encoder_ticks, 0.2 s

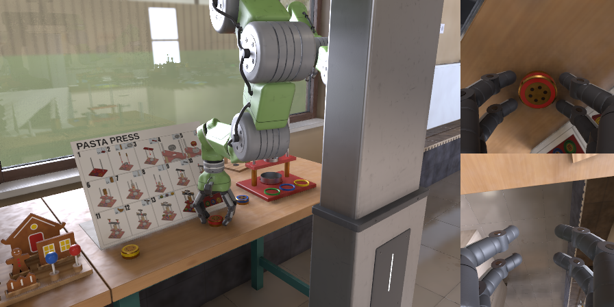R joints 28 28 65 31 96 157 80, 533 -512 378, -2 -27 -96, 100 -8 0, 39, tips 18 -28 147, 18 27 147, -18 27 146, -18 -27 146. L joints -17 -57 67 74 32 -101 -91, 298 131 20, 0 0 -100, 76 65 0, 47, tips 18 32 147, 18 -31 147, -18 -31 147, -18 31 147. Torso joints 822. Base. Camera -515 693 509, 76 -58 -28, -61 -79 -2
2371,2363,2786,2402,3140,3839,2960,39,18,-28,147,18,27,147,-18,27,146,-18,-27,146,1856,1401,2811,2893,2407,894,1009,47,18,32,147,18,-31,147,-18,-31,147,-18,31,147,822,0,0,2048

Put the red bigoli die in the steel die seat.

2371,2363,2786,2402,3140,3839,2960,39,18,-27,147,18,27,147,-18,27,147,-18,-27,147,1856,1401,2811,2894,2407,894,1009,26,18,20,147,18,-18,147,-18,-19,147,-18,19,147,822,0,0,2048
